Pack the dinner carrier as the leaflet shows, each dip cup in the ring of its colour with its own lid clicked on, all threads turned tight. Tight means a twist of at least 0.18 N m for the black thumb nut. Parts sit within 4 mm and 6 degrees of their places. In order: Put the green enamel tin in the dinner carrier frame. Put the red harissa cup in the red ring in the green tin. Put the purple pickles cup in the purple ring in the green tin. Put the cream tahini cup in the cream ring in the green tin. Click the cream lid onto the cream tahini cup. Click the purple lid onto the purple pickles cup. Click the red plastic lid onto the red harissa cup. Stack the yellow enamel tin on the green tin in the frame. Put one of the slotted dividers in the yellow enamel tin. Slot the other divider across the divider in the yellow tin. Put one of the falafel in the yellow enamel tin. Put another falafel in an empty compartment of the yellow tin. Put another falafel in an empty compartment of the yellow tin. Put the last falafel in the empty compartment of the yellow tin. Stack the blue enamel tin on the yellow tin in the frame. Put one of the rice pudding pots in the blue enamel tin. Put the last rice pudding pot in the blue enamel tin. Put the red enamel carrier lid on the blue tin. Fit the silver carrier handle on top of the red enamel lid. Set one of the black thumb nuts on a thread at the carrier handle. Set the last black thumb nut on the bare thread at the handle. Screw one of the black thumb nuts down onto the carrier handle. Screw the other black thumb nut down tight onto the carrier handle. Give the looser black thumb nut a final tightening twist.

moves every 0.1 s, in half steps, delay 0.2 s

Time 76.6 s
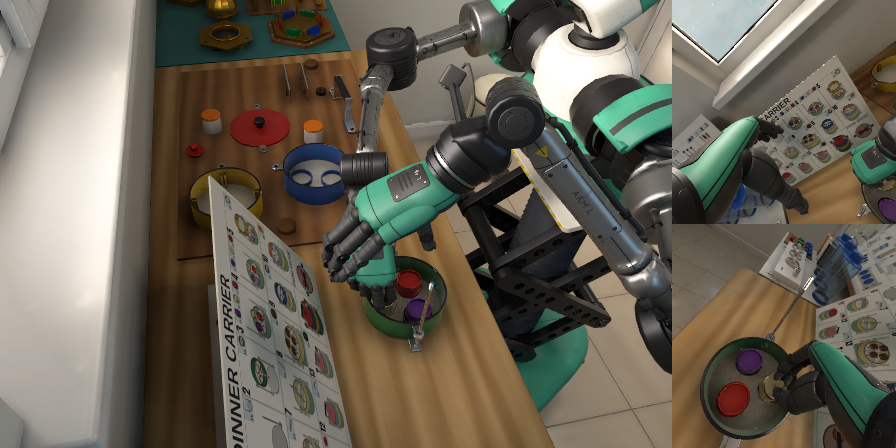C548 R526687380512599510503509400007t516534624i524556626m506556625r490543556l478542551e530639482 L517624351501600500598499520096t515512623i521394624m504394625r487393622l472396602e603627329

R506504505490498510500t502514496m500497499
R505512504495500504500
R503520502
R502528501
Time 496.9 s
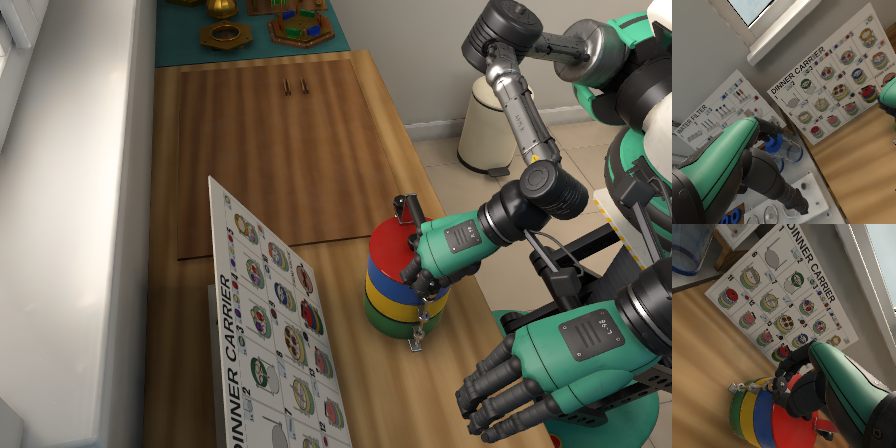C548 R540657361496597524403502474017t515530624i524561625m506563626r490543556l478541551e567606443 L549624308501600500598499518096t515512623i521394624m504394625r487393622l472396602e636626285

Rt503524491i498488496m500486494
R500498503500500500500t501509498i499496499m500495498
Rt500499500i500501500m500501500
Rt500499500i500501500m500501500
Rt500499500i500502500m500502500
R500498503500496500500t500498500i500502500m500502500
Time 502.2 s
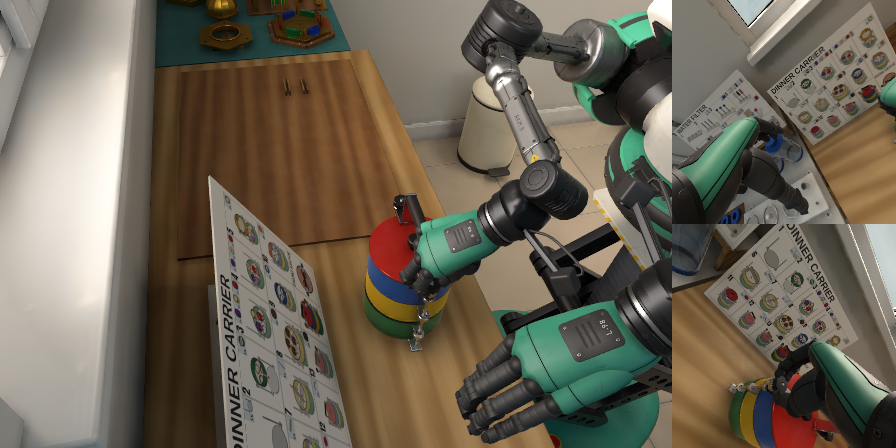C548 R540657361495597524403501474017t514530624i524560625m507563625r490543556l478541551e567606444 L549624308501600500598499518096t515512623i521394624m504394625r487393622l472396602e636626285

hold
R500498503t504520494i498490497m499489496
Rt501504499i500498499m500498499
Rt500499500i500501500m500501500
R500498503t500499500i500502500m500502500
Rt500499500i499502500m500502500
R500494503t500498500i499502500m500502500
R502472501t501493500i500508500m500506500r500499502l500499501
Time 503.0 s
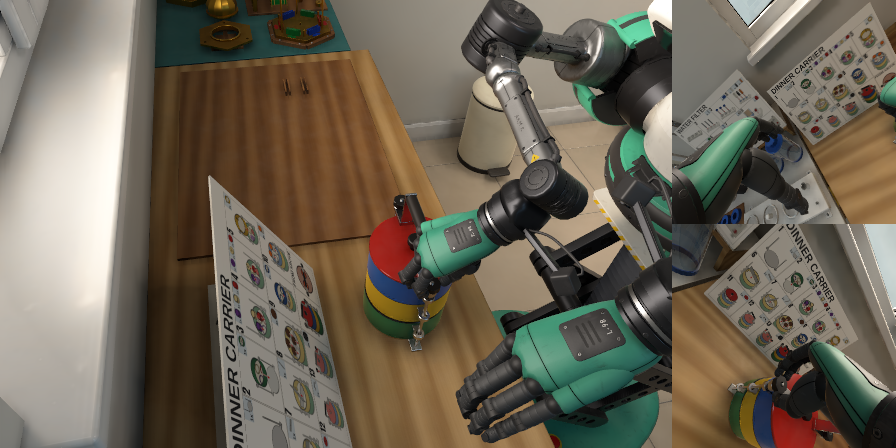C548 R540657362495597524403501474021t514528624i525563625m507565626r490543556l478541551e567606444 L549624308501600500598499518096t515512623i521394624m504394625r487393622l472396602e636626285

R500446503t501492500i500511500m499507500r500499504l500499503
R499416512498496499500t501495500i499509500m499505500r500497505l501497504
R497400528496492499500i499503500r500499506l501499505
R494398552492486497500e501460570
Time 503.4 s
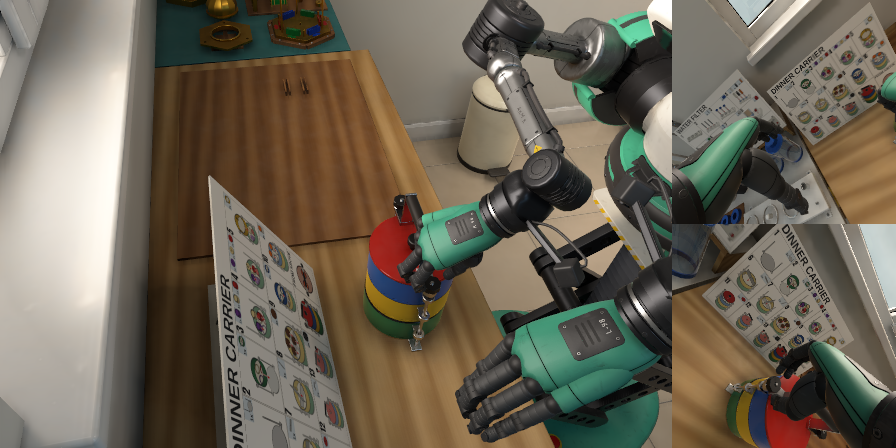C548 R539653362495597523403502474030t514524624i525568626m507569626r490542557l478541551e567604444 L549624308501600500598499518096t515512623i521394624m504394625r487393622l472396602e636626285

R491408573488482496500r500500504l500500503
R488420588485478494500i500499500
R484434595485476494500r500500502l500500502
R483464604484472491500
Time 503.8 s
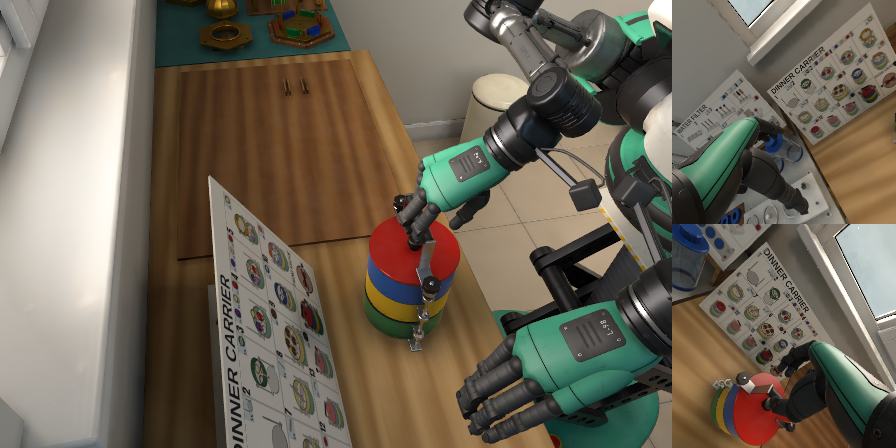C548 R538632371495598518406502466038t515520624i524573626m506573626r490541564l479539557e567597456 L549624308501600500598499518096t515512623i521394624m504394625r487393622l472396602e636626285

R483498611484470491500r500500501
R483538607486472489500e512564636
R485564591487476491500e522566615
R492590558490484493500e520560584
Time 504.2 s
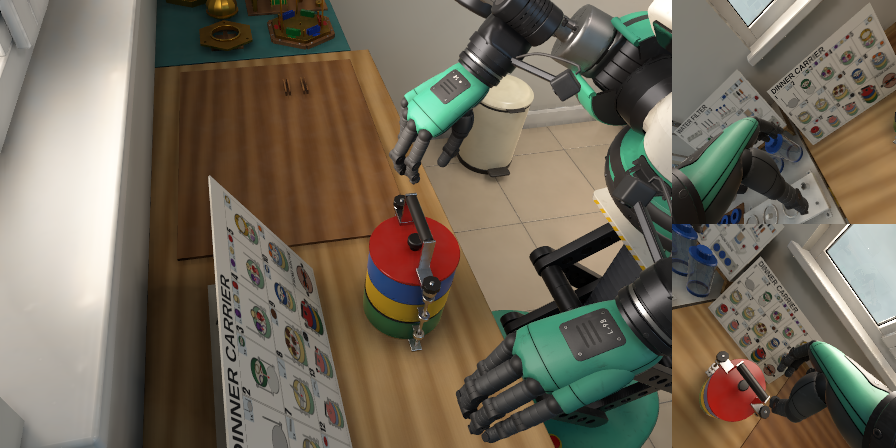C548 R535624390498600506414501449038t515520624i524573626m506573626r490540566l478539559e566602482 L549624308501600500598499518096t515512623i521394624m504394625r487393622l472396602e636626285

R496602529495492496500
R498592509
R499572502
R500540500
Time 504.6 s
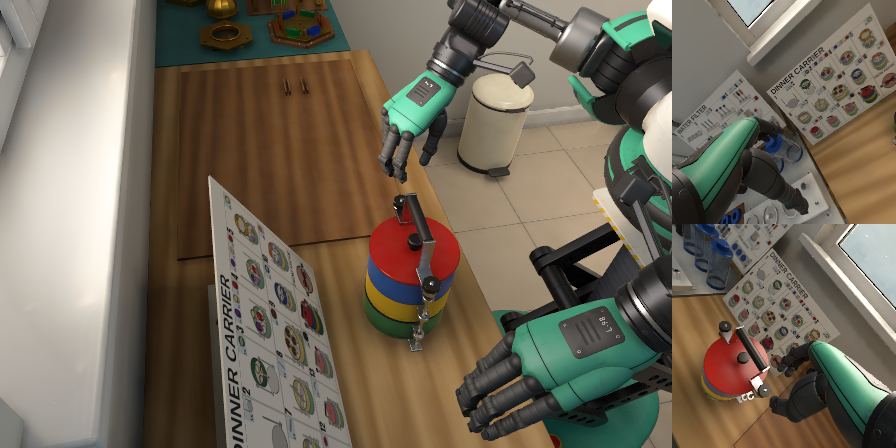C548 R533640403502600499421500439038t515520624i524573626m506573626r490540566l478539559e570614500 L549624309501600499598499518096t515512623i521394624m504394625r487393622l472396602e636625285

hold
R500500500500500500500
hold
hold
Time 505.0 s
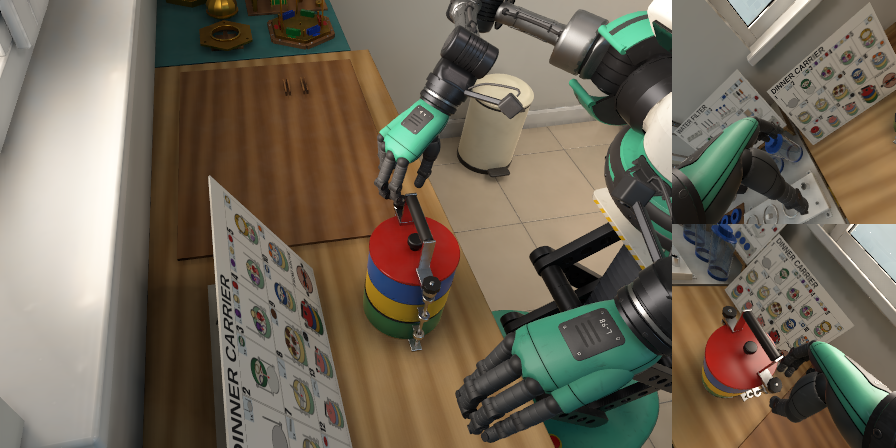C548 R533650404502600499421501439038t515520624i524573626m506573626r490540566l478539559e570619502 L549624308501600499598499518096t515512623i521394624m504394625r487393622l472396602e636625285

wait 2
R497514500
R493528500
R493534500
R497526500
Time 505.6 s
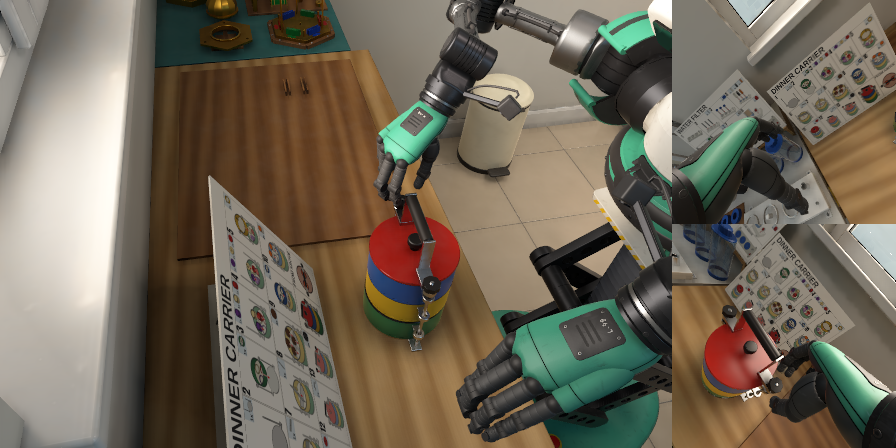C548 R532652404502600499421501438038t515520624i524573626m506573626r490540566l478539559e570619502 L549624308501600499598499518096t515512623i521394624m504394625r487393622l472396602e636625285

R500514500
hold
hold
hold
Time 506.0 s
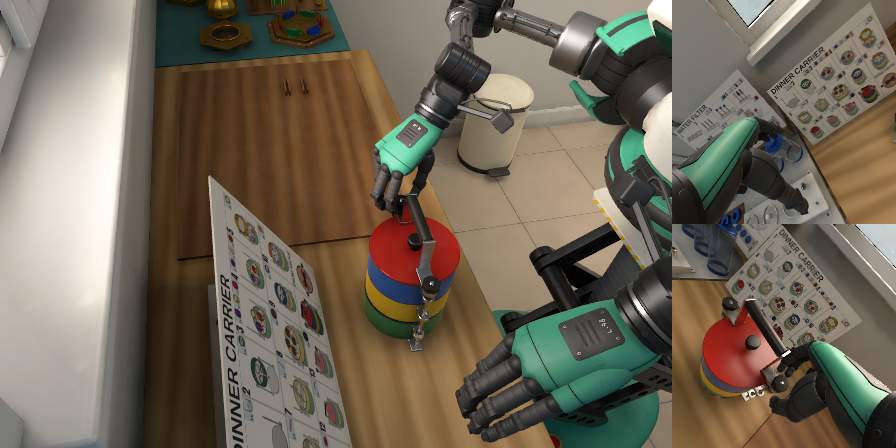C548 R531656404502600499421501439038t515520624i524573626m506573626r490540566l478539559e570622502 L549624308501600499598499518096t515512623i521394624m504394625r487393622l472396602e636625285

Rt500505500i500494500m500494500
hold
Rt500505500i500494500m500494500
Rt500505500i500494500m500494500
Rt500504500i500494500m500494500
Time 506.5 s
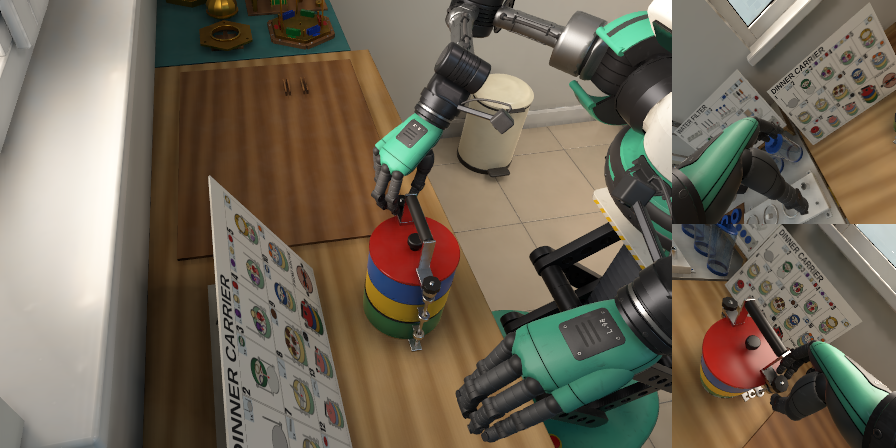C548 R531656403502600499421501438028t515524624i524568626m506568626r490540566l478539559e570622502 L549624308501600499598499518096t515512623i521394624m504394625r487393622l472396602e636625285

Rt500505500i500494500m500494500
R502500501t500501500i500498499m500498499
Rt501513497i499493498m500494497r500500499l501500499
Rt503525491i498487495m499488494r500500497l501500497
Rt504533486i497482493m499483492
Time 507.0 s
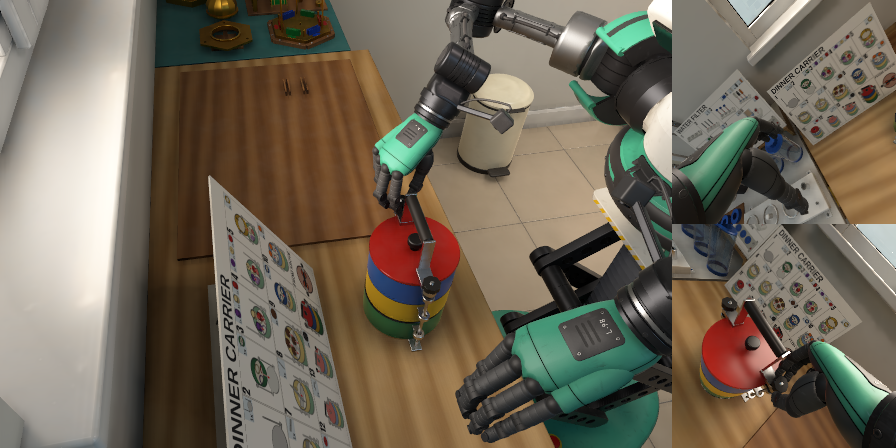C548 R531656403502600499421501438021t515528625i524564626m506564626r490540566l478539559e570622502 L549624308501600500598499518096t515512623i521394624m504394625r487393622l472396602e636625285

R502500501499508502500r500500497
R500498500499522502500i497481493m500483492r500500497l500500498
R500498500500532500500l500500498e493486485
R500498500501538498500m499483492r500500497l500501498
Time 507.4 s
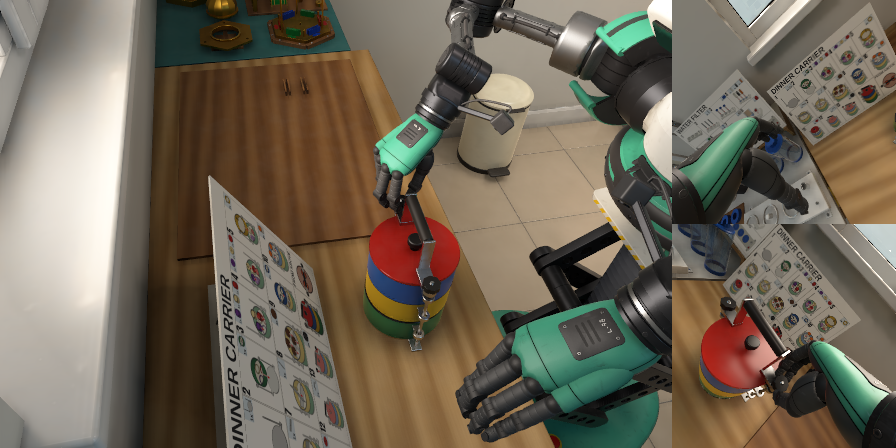C548 R531656404501600498419500441017t514531624i524563625m506562625r490540563l479539556e570622502 L549624308501600499598499518096t515512623i521394624m504394625r487393622l472396602e636625285

R500498500501538498500t507532486r500500497l501501498
R502498501500538500500
R502498501500538500500t508532486r500501497l500501498
R500498500500538500500
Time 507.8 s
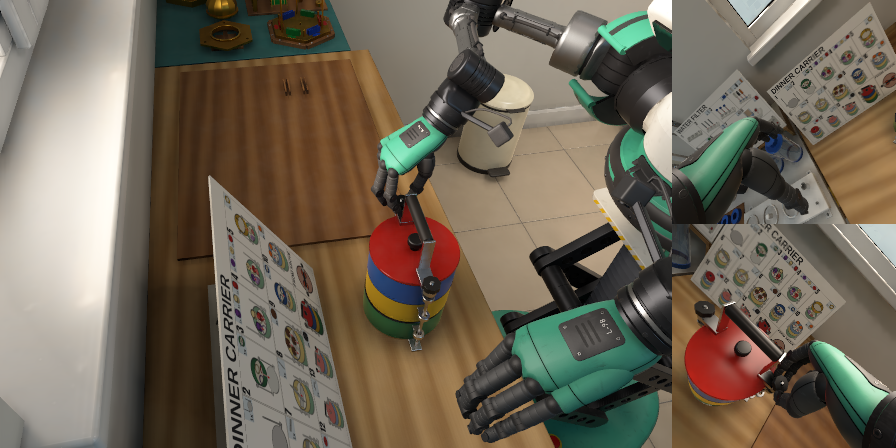C548 R531656403502600498407501463017t512530624i526561625m507562625r490540559l479540553e568619499 L549624308501600499598499518096t515512623i521394624m504394625r487393622l472396602e636626285

R500498500501538498500e488486469
R500498500501538498500
R500498500502538501500t509532486r499501499l500501499
R500496500502538501500
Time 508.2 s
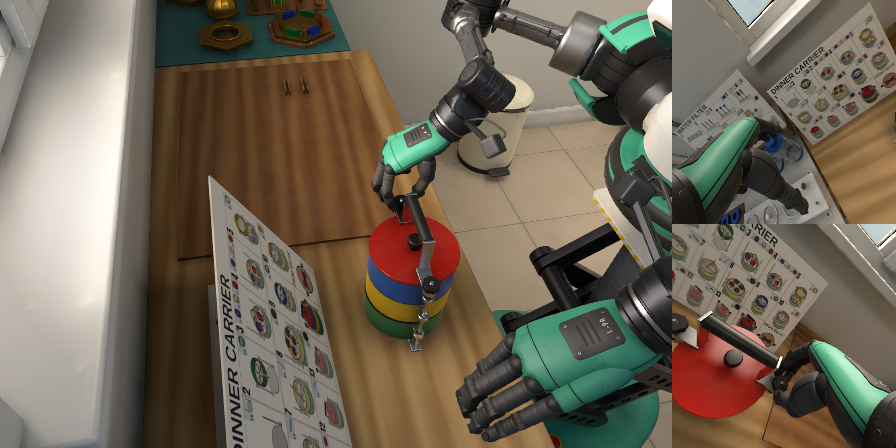C548 R531657403502600498401502489017t513530624i526562625m507562625r490541557l479541552e566618494 L549624308501600499598499518096t515512623i521394624m504394625r487393622l472396602e636626285

R502496501500538500500
R500498500501538498500i495482493r500502499e492486464
R501498498501538498500
R501496498501538498500e496474465
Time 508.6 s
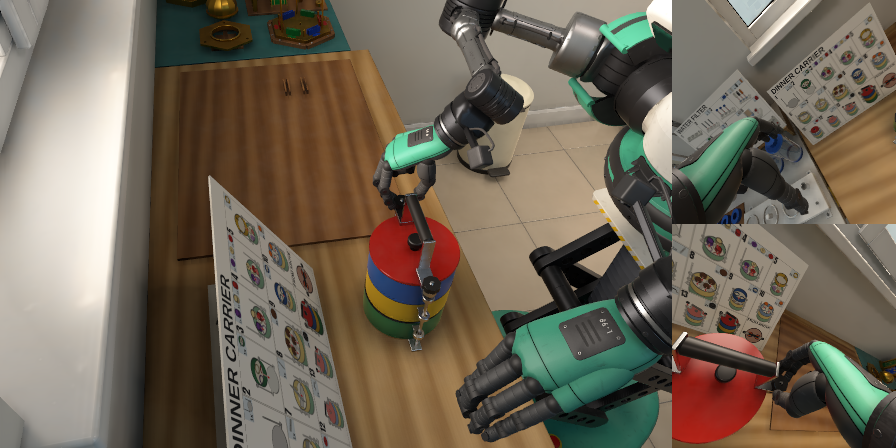C548 R531657404502600498401502515017t514530624i526562625m507562625r490542556l478542551e564616488 L549624308501600499598499518096t515512623i521394624m504394625r487393622l472396602e636626285

R502498501500538500500e501464466
R502496501500538500500e503458462
R502496501500530500500
R500498500501516498500
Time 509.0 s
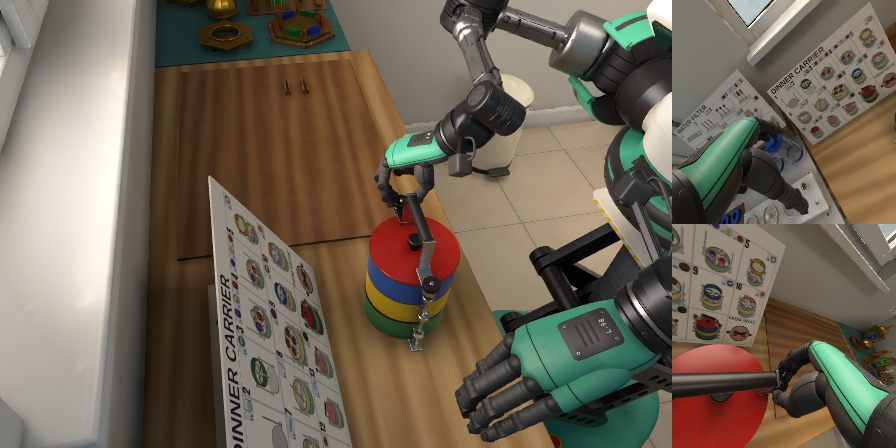C548 R531657404501600498408502540017t514530624i524562625m506562625r490543555l478542551e563611481 L549624308501600499598499518096t515512623i521394624m504394625r487393622l472396602e636626285

hold
R500496500500502500500
Re502494501
hold
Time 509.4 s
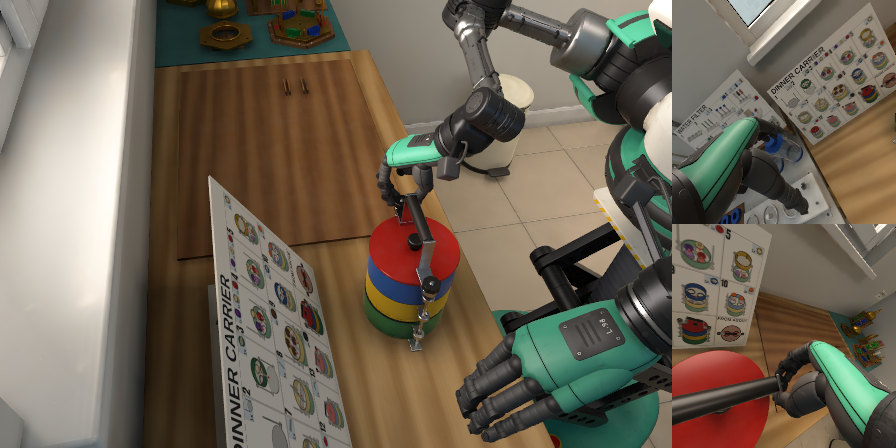C548 R531657403502600498413503549017t514530624i524562625m506562625r490543555l478542551e563609477 L549624308501600499598499518096t515512623i521394624m504394625r487393622l472396602e636625285

Rt509533486m499484493
Rt507526491i497486495m499488495
Rt502509498i499495499m500496499e501490498
Rt500499500i500501500m500501500
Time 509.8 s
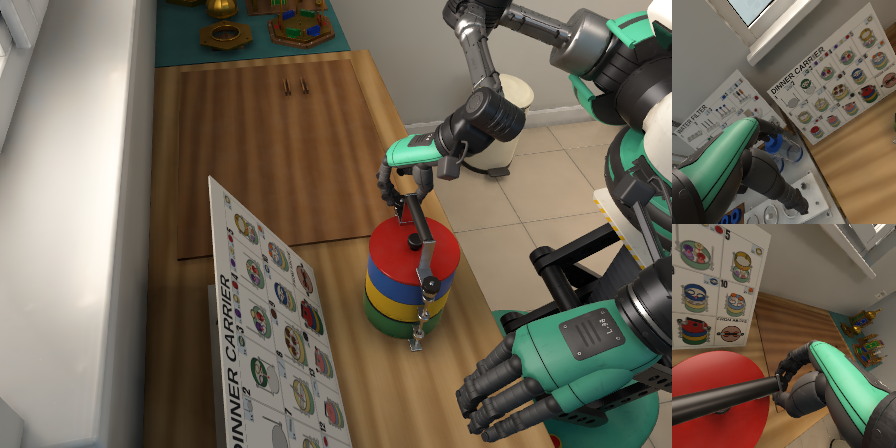C548 R531657403502600498413502549017t514530624i524562625m506562625r490543555l478542551e563608477 L549624308501600499598499518096t515512623i521394624m504394625r487393622l472396602e636626285

Rt500499500i500501500e506484499
Rt500499499i500502499m500502499
Rt501499499i500502499m500502499e504488498
R502500501500498500500t501496500i500506500m500505500r500499501l500499501
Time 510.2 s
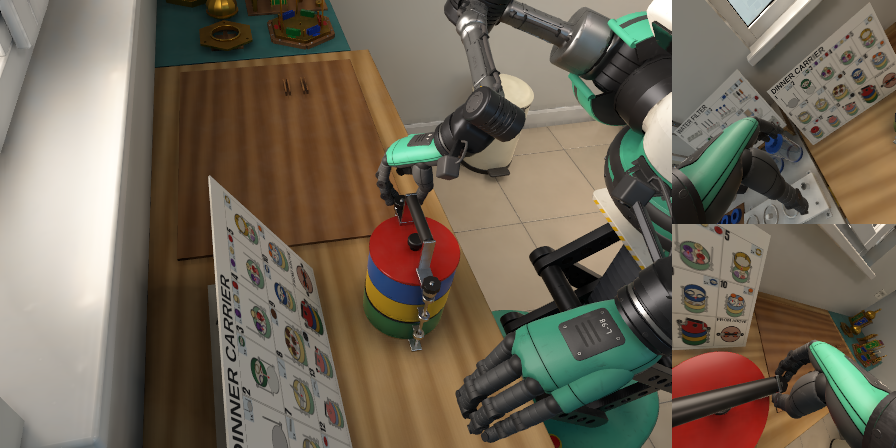C548 R531656403502600498413502550022t513527625i524564626m506564626r490543555l478542551e564606477 L549624308501600499598499518096t515512623i521394624m504394625r487393622l472396602e636626285

R502500501500486500500t501496500m500505500r500499502l500500503
R500500500500474500500t501498500r500498506l500499504
R500500500500468500500r500499504l501498506
R502500501500464500500r500498507
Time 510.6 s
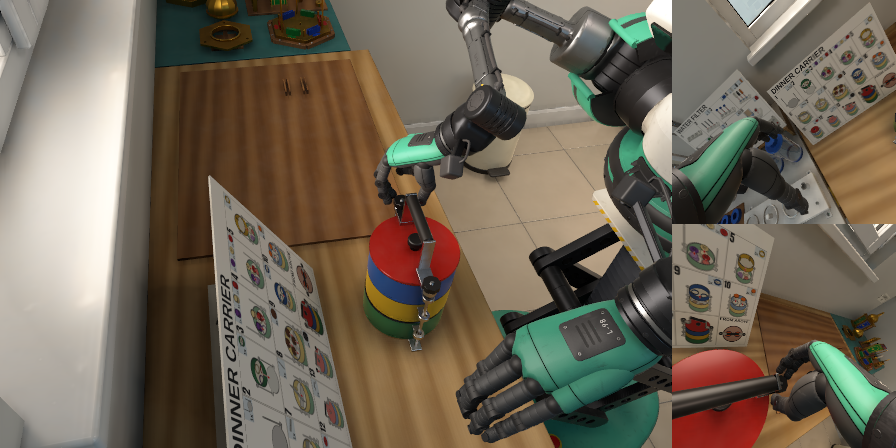C548 R532656403502600498410502544031t514524624i524569625m507569625r490542557l478542553e565605478 L549624308501600500598499518096t515512623i521394624m504394625r487393622l472396602e636626285

R502500501499452502500r500499505l500499502
R500500500499440502500r500499504l500500502
R500500500499434502500r500500502
R502500501498432499500
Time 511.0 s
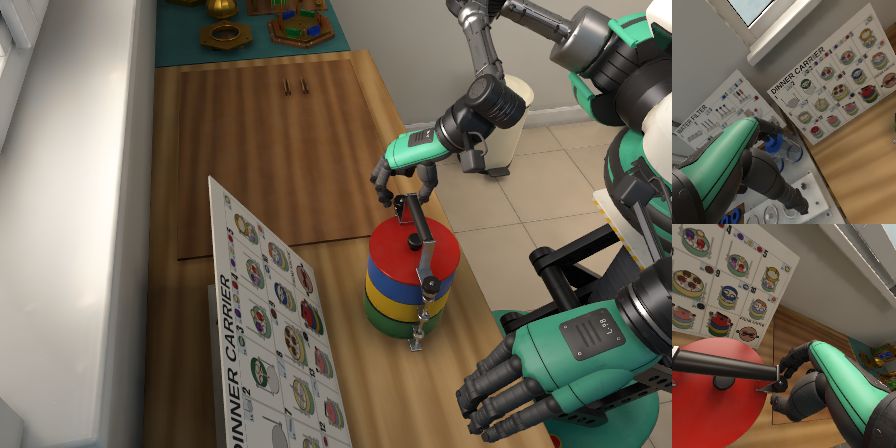C548 R532656403502600499403502522031t515524624i524570626m507570625r490540564l478540557e566606485 L549624308501600500598499518096t515512623i521394624m504394625r487393622l472396602e636626285

R502500501498432499500
R500498500499432502500l501499501
R500500500499430502500e518522546
R500500500499434502500
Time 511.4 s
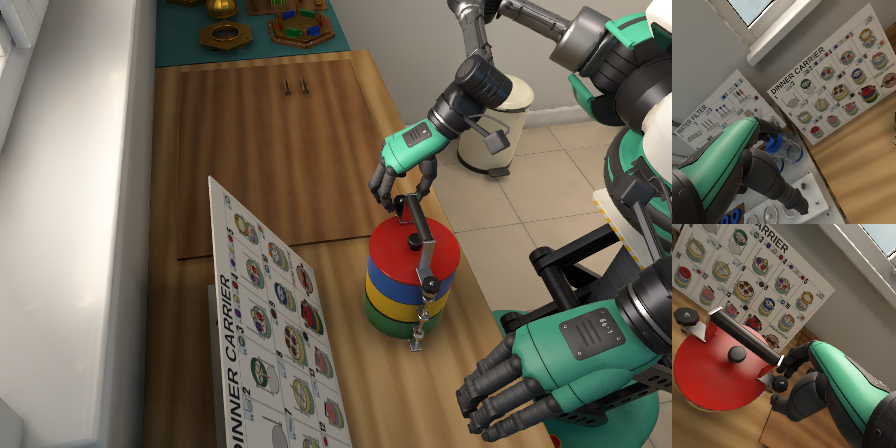C548 R532656403502600499404502471031t515524624i524570626m507570625r490540566l478540559e568611496 L549624308501600500598499518096t515512623i521394624m504394625r487393622l472396602e636626285

R499498502497458500500
hold
hold
R500500500
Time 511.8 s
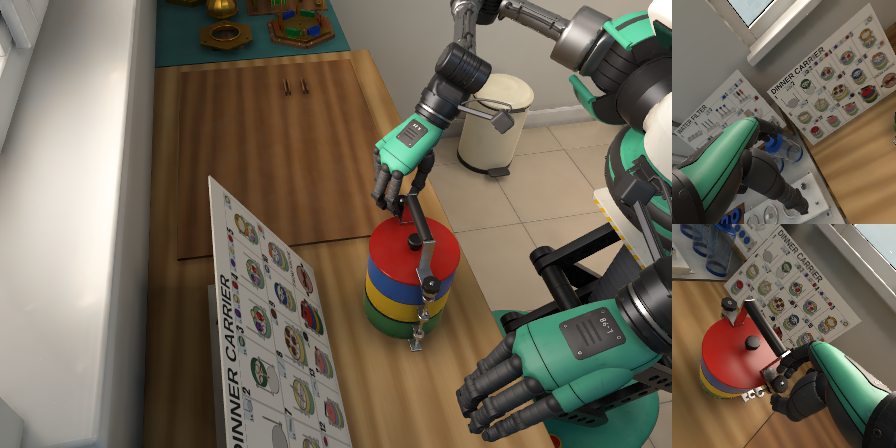C548 R531656403502600498421500438031t515524624i524570626m507570625r490540566l479539560e571615503 L549624308501600499598499518096t515512623i521394624m504394625r487393622l472396602e636625285

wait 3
Rt500504501i500494500m500495500
R502500501
Rt500504500i499494500m500495500
Rt500506500i499494500m500495500
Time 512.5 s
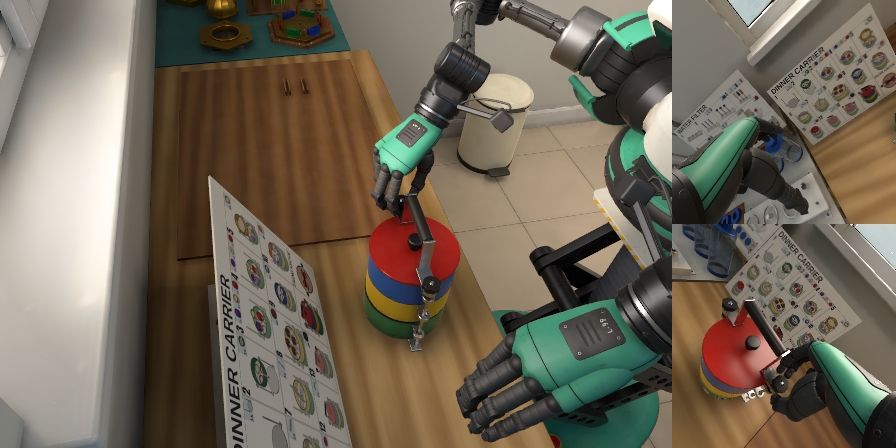C548 R531656403502600498421500438030t515524624i524569626m507569625r490540566l479539560e571615503 L549624308501600499598499518096t515512623i521394624m504394625r487393622l472396602e636626285

Ri500499500m499500500
Rt500501499i500497499m500499499
Rt501512496i499492497m500493497r500500499l500500499
Rt502524491i498485495m500487495r500500497l500500497
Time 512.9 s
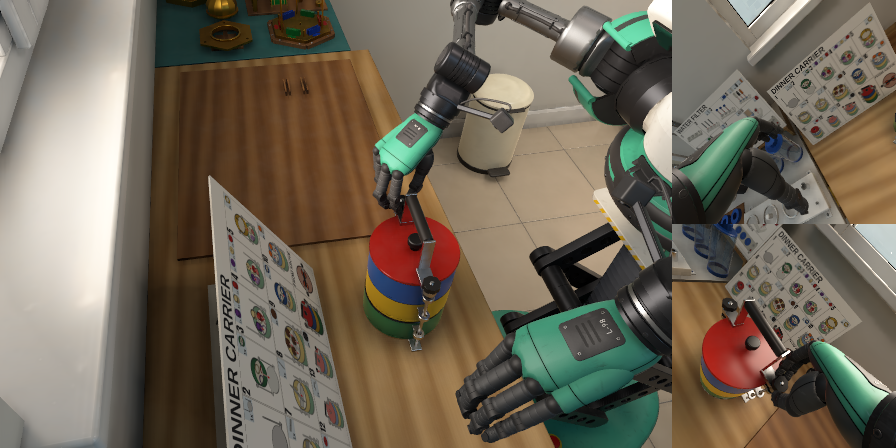C548 R531656403502600498421500438021t515528625i524564626m507565626r490540566l479539560e571615503 L549624308501600500598499518096t515512623i521394624m504394625r487393622l472396602e636626285

Rt504532486i497482493m499483492l501500497
Rm499484493r500500497
Ri496483494m499484493r500500497l501501497
hold
R500498500500506500500r500500497
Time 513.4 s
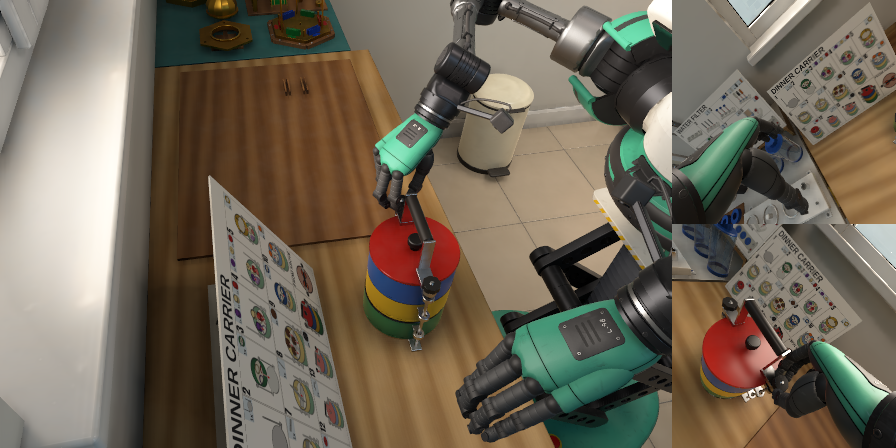C548 R532657404502600498421500438017t515531624i525562625m506563625r490540563l479539557e572615503 L549624308501600499598499518096t515512623i521394624m504394625r487393622l472396602e636626285

R500498500502520501500i497482493r500500497l500500498
R500498500502534501500
R499498502501538498500t504530487r500501497l500500498
R499498502501540498500e492478477
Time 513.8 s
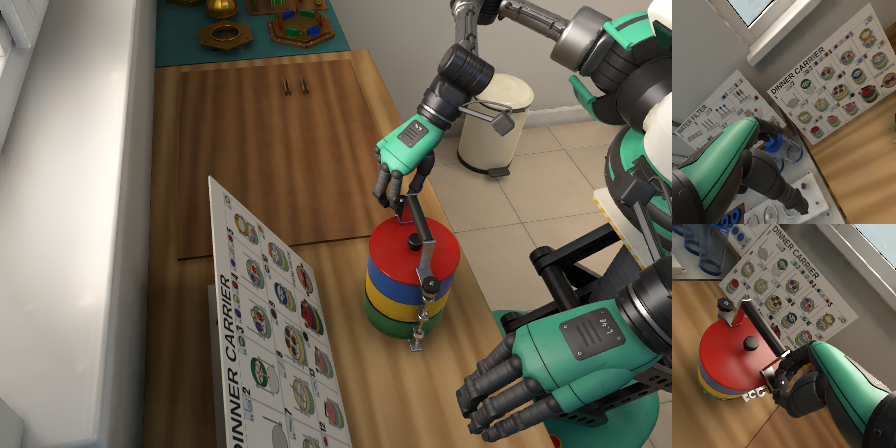C548 R532657403501600498416500445017t514531624i524562625m506563625r490540559l479540554e571615503 L549624308501600499598499518096t515512623i521394624m504394625r487393622l472396602e636626285

R499498502501540498500
R500498503502540501500t508531487r499501499l500501499
R499498504500538500500
R499498504500532500500
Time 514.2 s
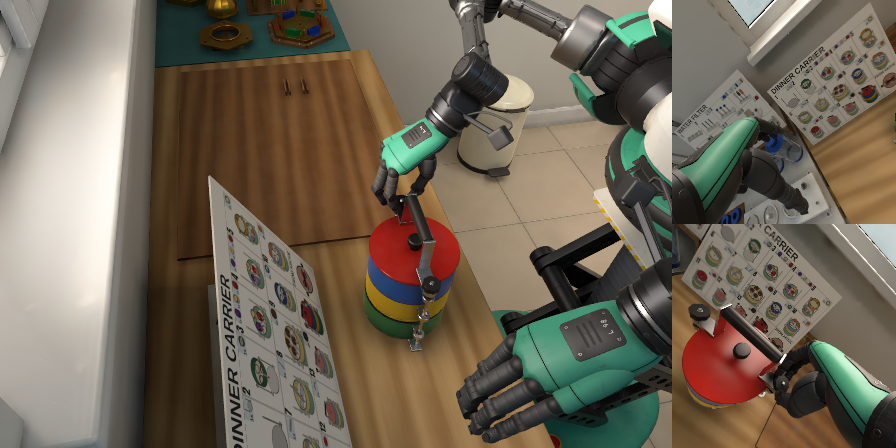C548 R532657403502600498405501469016t511531623i525561625m506564625r491541557l479540552e570611498 L549624308501600500598499518096t515512623i521394624m504394625r487393622l472396602e636625285

R499498504501524498500t510531487r500502499l500501499
R499498504503518500500
R499498504503514500500
R499498504500514500500
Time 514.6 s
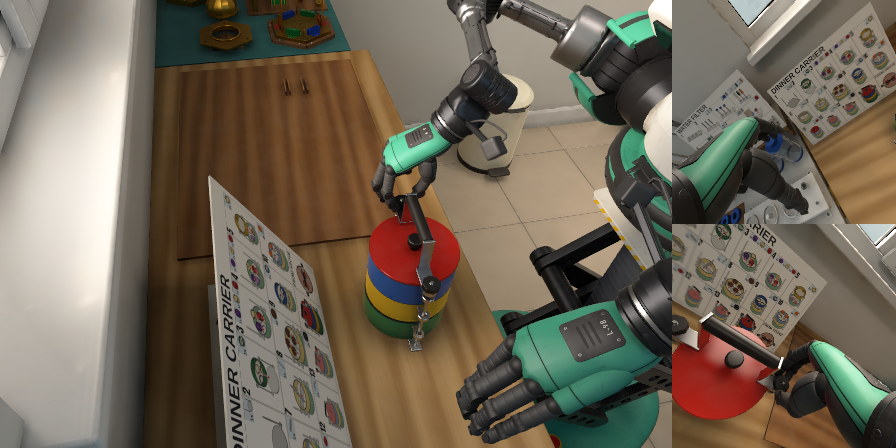C548 R532657403502600498401501489016t512531623i525561625m506564625r490542556l478541551e568610494 L549624308501600500598499518096t515512623i521394624m504394625r487393622l472396602e636625285

R500498503500514500500
R500498503500514500500t510531486
R500498503501512498500
R499498504501512498500
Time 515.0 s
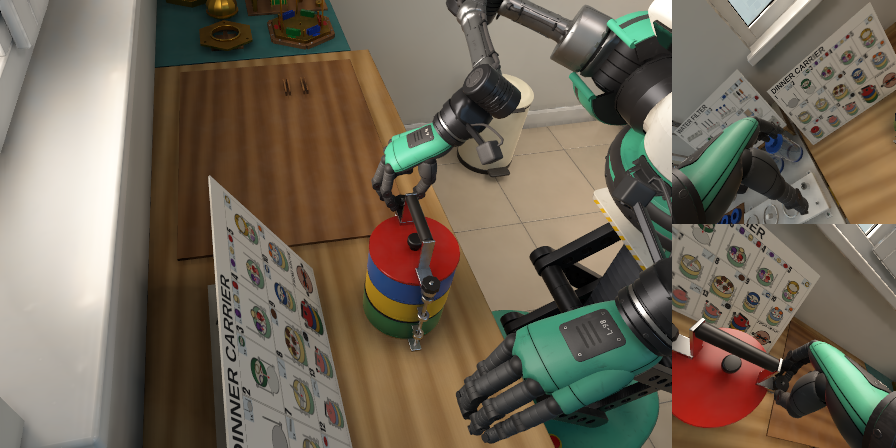C548 R532657403501600498400501498016t512531624i525561625m506564625r490543556l478542551e567609492 L549624308501600500598499518096t515512623i521394624m504394625r487393622l472396602e636625285

R500498503500514500500t511531486i496483493
R500498503500514500500
R500498503500514500500
R500496503501518498500e496490482
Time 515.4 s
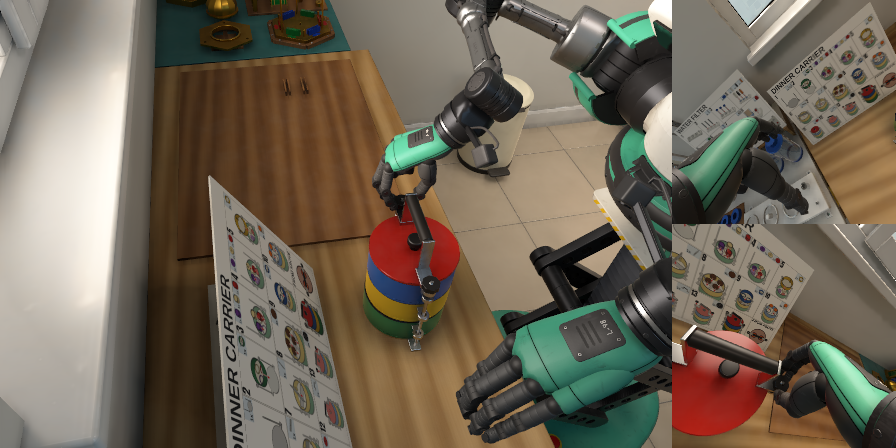C548 R532657403501600498400501506016t513531624i525561625m506563625r490543556l478542551e566609489 L549624308501600500598499518096t515512623i521394624m504394625r487393622l472396602e636625285

R500496503501528498500
R500498503501530498500
R500498503500524500500
R500496503500518500500
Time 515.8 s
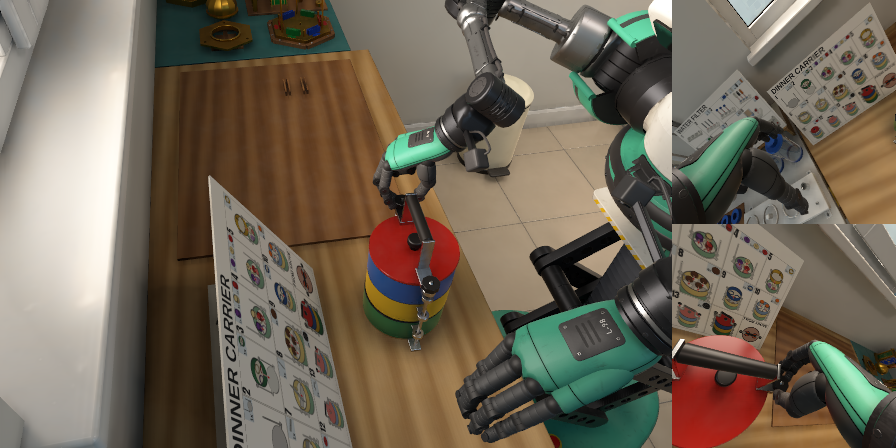C548 R532657403502600498402502521016t514531624i525561625m506563625r490543556l478542551e566608486 L549624308501600500598499518096t515512623i521394624m504394625r487393622l472396602e636625285

R500496503500514500500
R502500501500500500500t511532486i496482493
hold
R500498503
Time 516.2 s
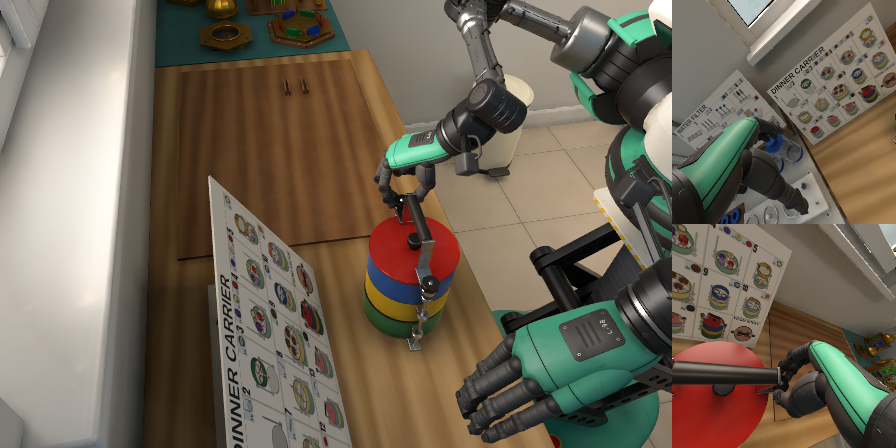C548 R532657403501600498405502531016t513531624i525561625m506563625r490543556l478542551e565607483 L549624308501600500598499518096t515512623i521394624m504394625r487393622l472396602e636625285

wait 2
Rt510528489i495483494m499486494
Rt505514496i497492497m500494497
Rt500499500i501500500m501500500
R502500501500500500500i501501500m501501500
Rt501499500i500502500m500502500
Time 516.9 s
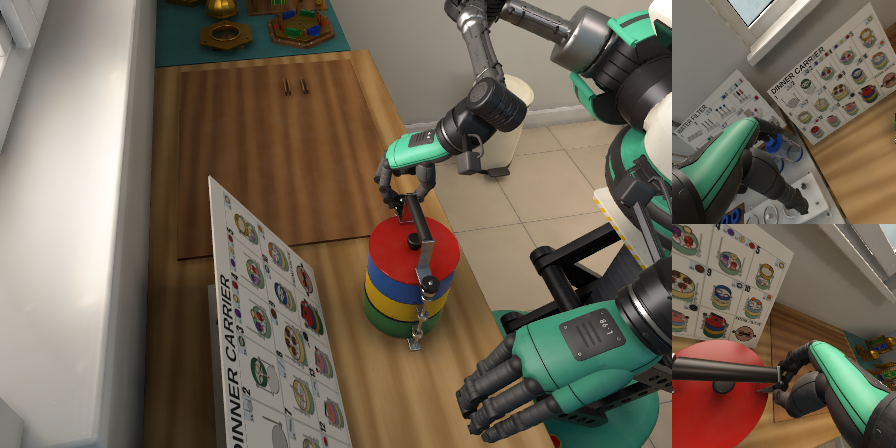C548 R532657404501600498404502528017t514530624i525561626m505563625r490543556l478542551e565608484 L549624308501600500598499518096t515512623i521394624m504394625r487393622l472396602e636625285

R500500500500498500500t501499500i500502500m499502500
R500500500500488500500t501497500i500504500m499503500
R500498500500476500500t501495500i499507500m500505500r500498504l500499504
R502498501500468500500i498505500m500503500r500499504l500499503
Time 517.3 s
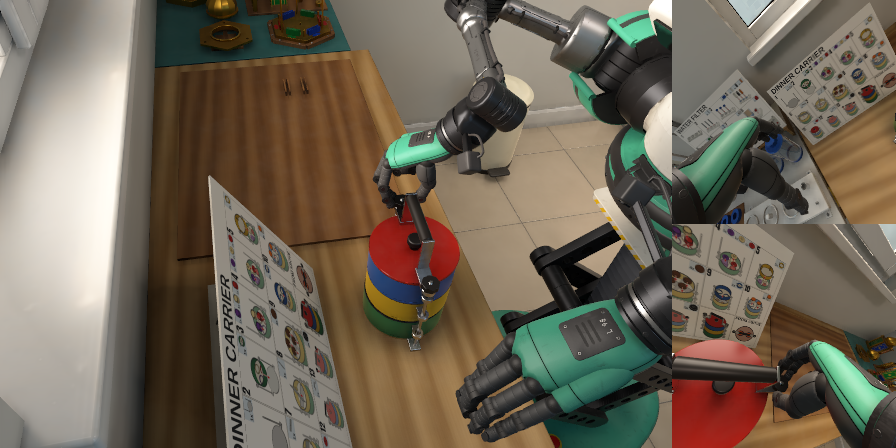C548 R532657404501600498404502528021t514528624i526564626m506565625r490543556l478542551e565608484 L549624308501600499598499518096t515512623i521394624m504394625r487393622l472396602e636625285

R502498501499462502500t501498500r500498507l501498506
R502500501499452502500l500499503
R500500500499440502500t500501500r500500504e518512556
R499500502498432499500r500500502l500500502
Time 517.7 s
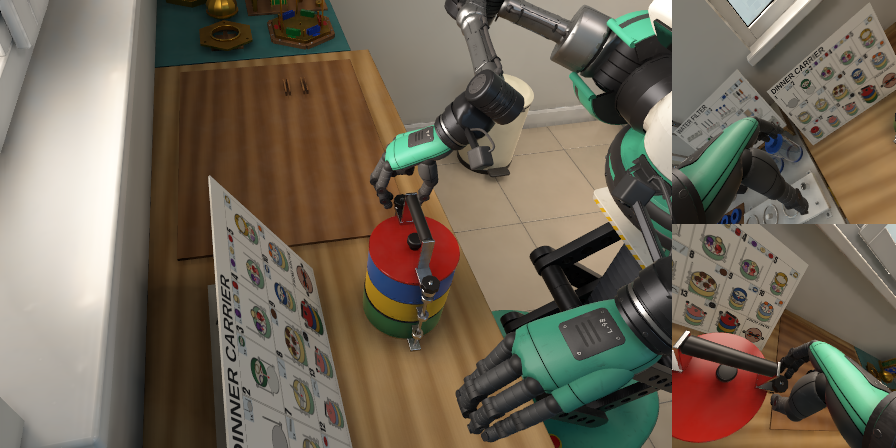C548 R532657404501600498400501508031t515524624i524570626m506569625r490541560l478540554e566609489 L549624308501600500598499518096t515512623i521394624m504394625r487393622l472396602e636625285

R502500501498430499500r500500502
R499500502499432502500
R500500500499436502500r500500502l501500502
R499500502499458502500
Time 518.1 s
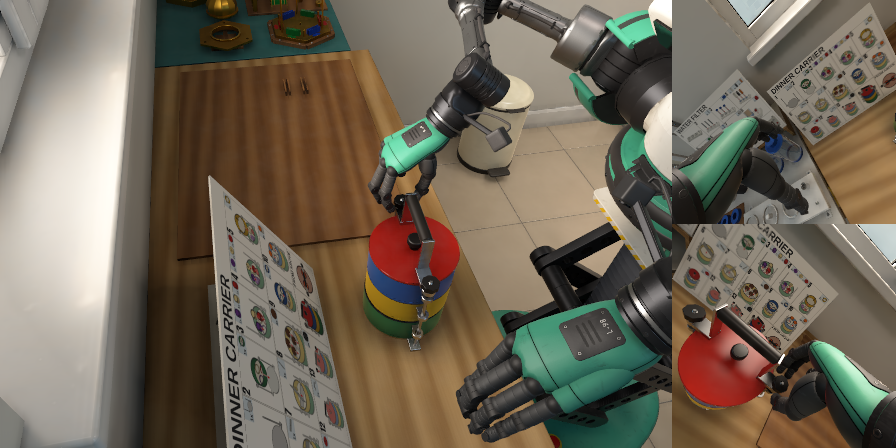C548 R532657404502600498406501465030t515524624i524570626m506569625r490541564l478540558e570613499 L549624308501600500598499518096t515512623i521394624m504394625r487393622l472396602e636625285

hold
hold
hold
R500500500500500500500
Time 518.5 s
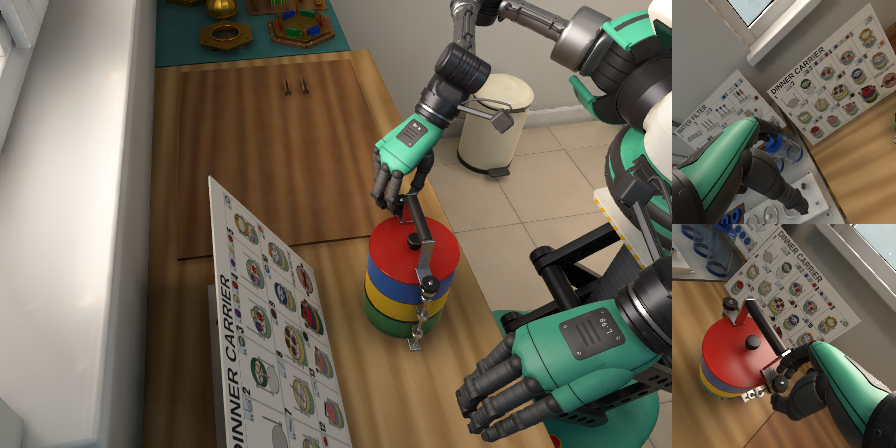C548 R531657404501600498421499438030t515524624i524570626m506569625r490541566l479539559e572616504 L549624308501600499598499518096t515512623i521394624m504394625r487393622l472396602e636625285

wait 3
Rt500504500i500494500m501495500
R502498501
Rt500504500i500494500m500495500
Rt500504500i499499499m500495500
Rt500504500m499500500
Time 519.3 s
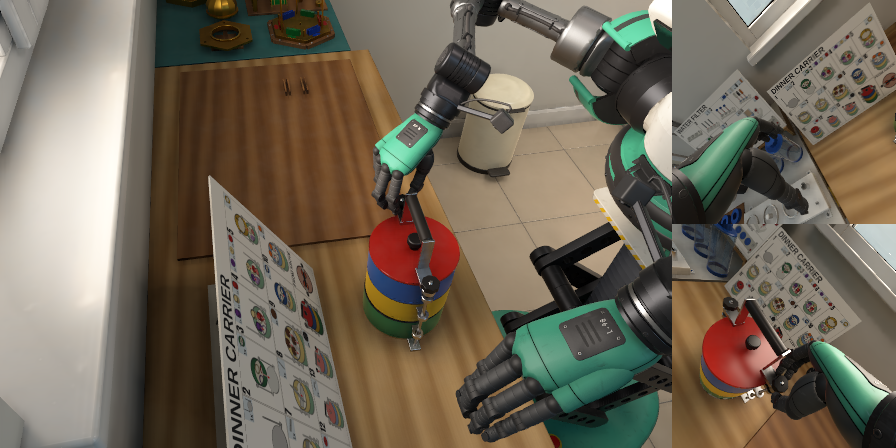C548 R531657404501600498421499438024t515527624i524566626m507566625r490541566l479539559e572616504 L549624308501600499598499518096t515512623i521394624m504394625r487393622l472396602e636625285

Rt501510497i499492498m500495498r500500498l500500499
Rt502522492i498486496m499489495r500500497l500500497
Rt502522492i498486496m500488495
Rt502522492i498486496m500488495r500500497
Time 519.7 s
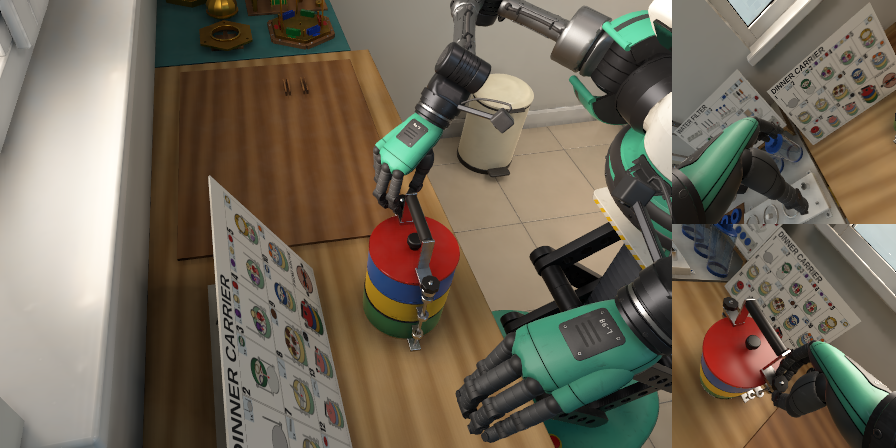C548 R532657404501600498421499438021t515529624i524565625m506565626r490541566l479539559e572616504 L549624308501600499598499518096t515512623i521394624m504394625r487393622l472396602e636625285

Rt502523492r500500497l501501498
R500498500500506500500i498486496l501501498
R500498500500516500500t502524491i497486495m499488495r500500497l501501498e499486494
R500498500500522500500t503526490i497485495l500500498
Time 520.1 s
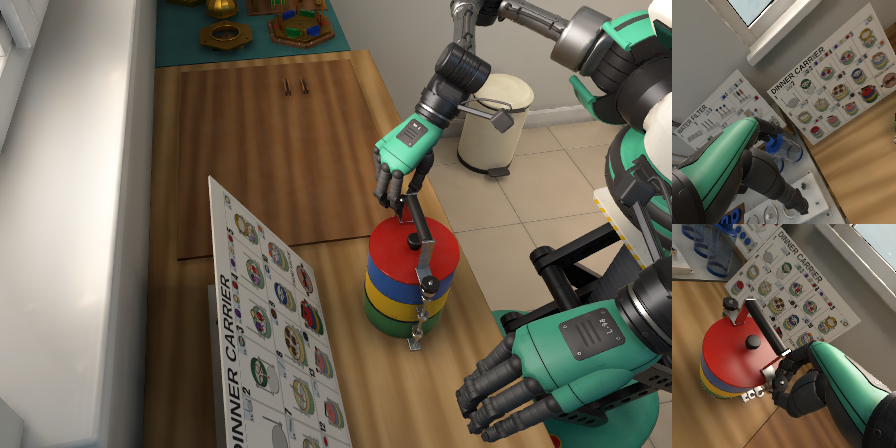C548 R531657404501600498421499439018t515530624i525563625m507563625r490541562l479540556e572616504 L549624308501600499598499518096t515512623i521394624m504394625r487393622l472396602e636625285

R500498500501526498500t503527489m499487494r500500497l500500498
R499498502501528498500t505528489l500500498
R499498502500528500500t506530487i496484494m500485493r500501497l500500498
R499498502500528500500t507531487i496484494l500501498
